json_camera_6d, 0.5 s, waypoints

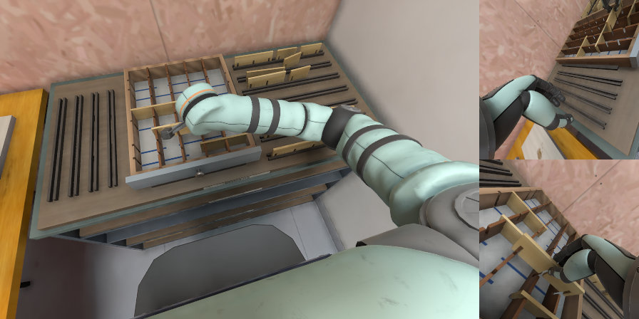R -109 -105 568, -3 38 93, -26 -90 36, 1, tips 13 32 104, 19 45 105, 3 46 106. L -481 12 378, -3 45 89, -16 88 -44, 25, tips 13 -20 104, 18 -58 105, 3 -58 105. Base. Camera 588, 4 -45 -89
{"right": {"position": [-0.109, -0.105, 0.568], "rotation": [-0.964, 0.231, -0.130, -0.263, -0.897, 0.355], "gripper": 0.001, "thumb": [0.013, 0.032, 0.104], "index": [0.019, 0.045, 0.105], "middle": [0.003, 0.046, 0.106]}, "left": {"position": [-0.481, 0.012, 0.378], "rotation": [0.986, 0.161, -0.046, -0.165, 0.881, -0.444], "gripper": 0.025, "thumb": [0.013, -0.020, 0.104], "index": [0.018, -0.058, 0.105], "middle": [0.003, -0.058, 0.105]}, "base": [0.000, 0.000, 0.000]}

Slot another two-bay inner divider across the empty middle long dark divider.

{"right": {"position": [-0.110, -0.102, 0.574], "rotation": [-0.964, 0.231, -0.129, -0.262, -0.897, 0.355], "gripper": 0.000, "thumb": [0.015, 0.049, 0.097], "index": [0.017, 0.034, 0.100], "middle": [0.004, 0.039, 0.102]}, "left": {"position": [-0.482, 0.012, 0.378], "rotation": [0.986, 0.162, -0.045, -0.165, 0.881, -0.444], "gripper": 0.026, "thumb": [0.013, -0.020, 0.104], "index": [0.018, -0.058, 0.105], "middle": [0.003, -0.058, 0.105]}, "base": [0.000, 0.000, 0.000]}
